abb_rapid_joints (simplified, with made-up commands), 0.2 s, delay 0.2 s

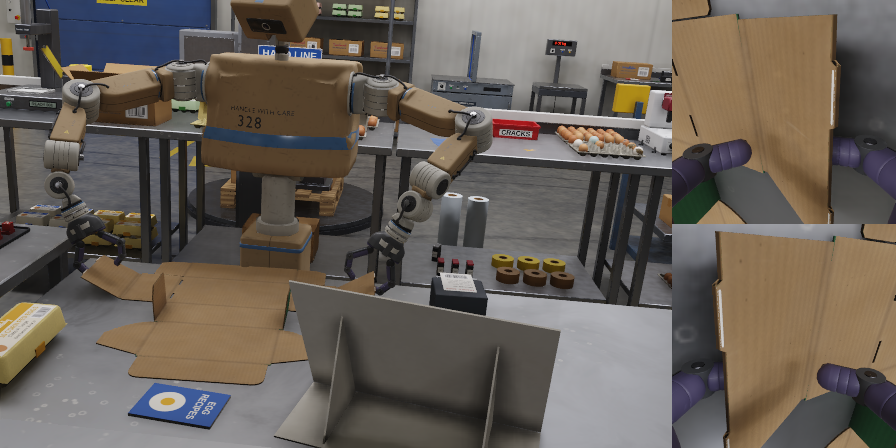R joints 82 46 -117 68 -42 33 22, 435 -319 38, 2 50 -87, -15 86 49, 40, tips 0 -29 130, 0 28 130. L joints 76 63 -108 101 -37 7 40, 363 290 42, 13 -49 -86, -6 86 -50, 40, tips 0 29 130, 0 -28 131. Torso joints 547. Base. Camera 1950 437 693, -95 -13 -30, -15 99 6
T_ROB_R: MoveAbsJ [82.1,46.0,-116.5,67.6,-41.6,32.6,21.9], v10, fine, tool0;
T_ROB_R: g_MoveTo 40.3;
T_ROB_R: Set_thumb [0.0,-28.6,130.3];
T_ROB_R: Set_index [0.0,28.3,130.3];
T_ROB_L: MoveAbsJ [75.7,63.4,-107.9,101.4,-36.6,7.2,40.0], v10, fine, tool0;
T_ROB_L: g_MoveTo 40.0;
T_ROB_L: Set_thumb [0.0,28.6,129.9];
T_ROB_L: Set_index [0.0,-28.0,130.5];
Set_torso [546.5];
Set_base [0.0,0.0,0.0];

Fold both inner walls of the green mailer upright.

T_ROB_R: MoveAbsJ [84.0,48.1,-114.2,72.3,-43.3,32.7,23.9], v100, fine, tool0;
T_ROB_R: Set_thumb [0.0,-28.8,130.5];
T_ROB_R: Set_index [0.0,28.4,130.2];
T_ROB_L: MoveAbsJ [77.3,64.3,-106.3,103.8,-38.2,8.7,41.6], v80, fine, tool0;
T_ROB_L: g_MoveTo 40.1;
T_ROB_L: Set_index [0.0,-27.7,130.6];
